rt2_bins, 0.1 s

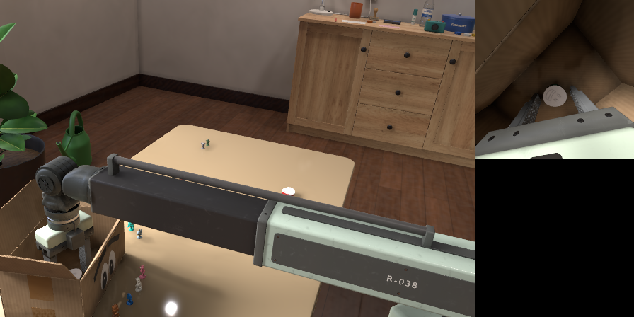R 648 -573 18, -1 0 -100, -87 -50 0, 68. Camera 677 272 710, -41 -81 -43, -90 42 7

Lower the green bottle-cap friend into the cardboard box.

0 128 128 128 128 128 128 70
